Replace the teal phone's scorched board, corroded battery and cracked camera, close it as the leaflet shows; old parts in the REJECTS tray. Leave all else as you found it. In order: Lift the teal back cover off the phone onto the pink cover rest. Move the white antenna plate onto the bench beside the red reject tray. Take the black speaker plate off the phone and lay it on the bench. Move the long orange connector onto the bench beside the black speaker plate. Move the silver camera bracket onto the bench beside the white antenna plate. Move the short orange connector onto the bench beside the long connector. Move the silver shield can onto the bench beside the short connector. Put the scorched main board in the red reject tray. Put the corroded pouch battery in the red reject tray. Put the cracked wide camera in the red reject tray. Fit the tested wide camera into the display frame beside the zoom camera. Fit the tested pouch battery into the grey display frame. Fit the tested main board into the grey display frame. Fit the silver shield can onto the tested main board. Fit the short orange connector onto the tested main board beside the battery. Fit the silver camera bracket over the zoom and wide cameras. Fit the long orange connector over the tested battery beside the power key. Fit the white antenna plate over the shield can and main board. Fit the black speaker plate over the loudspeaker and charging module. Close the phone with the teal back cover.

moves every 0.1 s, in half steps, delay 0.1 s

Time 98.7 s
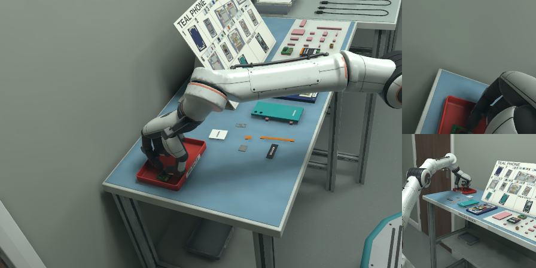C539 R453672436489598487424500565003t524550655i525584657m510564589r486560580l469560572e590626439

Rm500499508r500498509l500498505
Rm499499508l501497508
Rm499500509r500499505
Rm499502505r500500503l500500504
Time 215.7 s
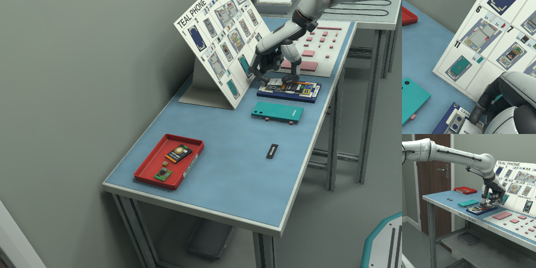C539 R533669516499599486405503532020t524538655i524596657m509563594r486559584l469558576e648595455

Rt499496500i499504500m500500501r500500501l500500501
Rm500499506r500499503l501498503
Rm500499508l501498504
Rm500500508r500500503l501498504
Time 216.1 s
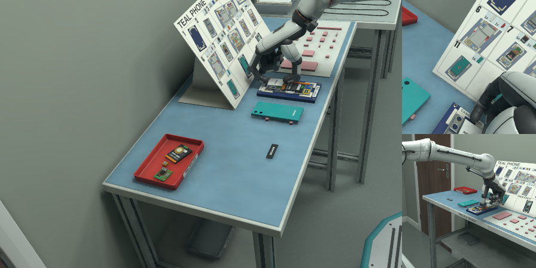C539 R533669516499599486405504532026t523534655i523600657m509561600r486558587l470556579e648595455

Rm500500505r500500503l501499503
Rl500500503
R502494499r499500503
R502492499m500500501r499500503l500500502
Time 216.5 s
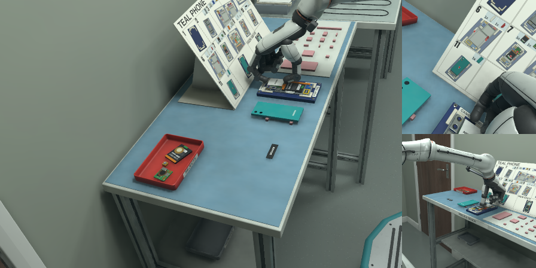C539 R533669516499599486405504532026t523533655i523600657m509561605r486558590l470555583e648595455

Rl500500502
Rr500499502
hold
Rr500499501l501500500
Rt501507500i501494500
Rt501512500i501488500
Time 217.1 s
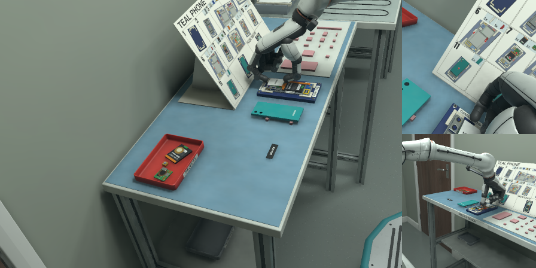C539 R533668516499599486405504532026t523534655i523600657m509562605r486557593l469555585e648595455

Rt500503499i500498499
Rt500503498i500498498m500500497r500500497l500501497
Rt500499500i500496500m500501500r500500501l501500500
Ri501496501m500500501r500500501l500500501
